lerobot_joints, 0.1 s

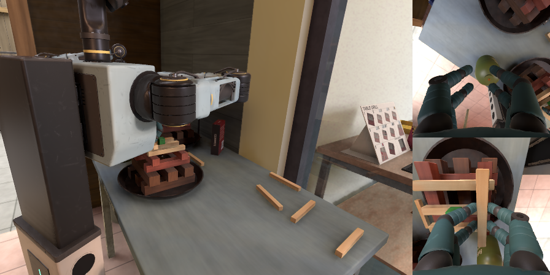R joints 93 9 -88 122 -86 91 137, 252 38 1030, -1 0 -100, -91 41 0, 11, tips 19 -12 130, 19 15 131, -19 15 131, -19 -12 131. L joints 111 80 -93 113 -80 105 -41, 401 362 1118, 0 0 -100, 26 -97 0, 27, tips 18 21 131, 19 -22 131, -19 -22 131, -19 22 131. Torso joints 741. Base. Camera -321 -558 1321, 81 49 -32, 53 -85 5
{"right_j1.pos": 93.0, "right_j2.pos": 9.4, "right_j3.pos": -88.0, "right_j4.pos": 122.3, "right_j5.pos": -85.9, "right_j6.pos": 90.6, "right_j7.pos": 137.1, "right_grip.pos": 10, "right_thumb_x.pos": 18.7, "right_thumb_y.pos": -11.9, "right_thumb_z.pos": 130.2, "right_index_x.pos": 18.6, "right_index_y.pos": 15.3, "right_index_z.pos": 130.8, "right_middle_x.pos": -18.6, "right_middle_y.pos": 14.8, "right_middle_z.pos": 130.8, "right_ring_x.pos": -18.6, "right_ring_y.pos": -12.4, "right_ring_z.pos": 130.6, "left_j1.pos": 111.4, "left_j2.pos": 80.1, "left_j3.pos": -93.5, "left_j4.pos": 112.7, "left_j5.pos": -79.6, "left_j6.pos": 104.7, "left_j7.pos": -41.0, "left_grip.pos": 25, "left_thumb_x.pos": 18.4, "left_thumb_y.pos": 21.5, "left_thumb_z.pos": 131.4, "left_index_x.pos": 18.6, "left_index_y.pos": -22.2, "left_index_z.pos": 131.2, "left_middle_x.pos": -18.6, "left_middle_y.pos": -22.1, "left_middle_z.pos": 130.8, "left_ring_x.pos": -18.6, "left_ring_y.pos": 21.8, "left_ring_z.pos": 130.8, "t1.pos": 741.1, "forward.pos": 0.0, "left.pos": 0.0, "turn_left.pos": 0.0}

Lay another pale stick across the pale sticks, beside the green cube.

{"right_j1.pos": 92.3, "right_j2.pos": 9.5, "right_j3.pos": -89.3, "right_j4.pos": 122.5, "right_j5.pos": -87.3, "right_j6.pos": 89.7, "right_j7.pos": 136.9, "right_grip.pos": 0, "right_thumb_x.pos": 18.7, "right_thumb_y.pos": 8.1, "right_thumb_z.pos": 120.2, "right_index_x.pos": 18.6, "right_index_y.pos": -20.7, "right_index_z.pos": 108.8, "right_middle_x.pos": -18.6, "right_middle_y.pos": -19.9, "right_middle_z.pos": 108.5, "right_ring_x.pos": -18.6, "right_ring_y.pos": 19.0, "right_ring_z.pos": 110.1, "left_j1.pos": 111.4, "left_j2.pos": 80.1, "left_j3.pos": -93.5, "left_j4.pos": 112.7, "left_j5.pos": -79.6, "left_j6.pos": 104.7, "left_j7.pos": -41.0, "left_grip.pos": 25, "left_thumb_x.pos": 18.4, "left_thumb_y.pos": 21.4, "left_thumb_z.pos": 131.4, "left_index_x.pos": 18.6, "left_index_y.pos": -22.1, "left_index_z.pos": 131.1, "left_middle_x.pos": -18.6, "left_middle_y.pos": -22.5, "left_middle_z.pos": 130.8, "left_ring_x.pos": -18.6, "left_ring_y.pos": 21.6, "left_ring_z.pos": 130.8, "t1.pos": 741.1, "forward.pos": 0.0, "left.pos": 0.0, "turn_left.pos": 0.0}
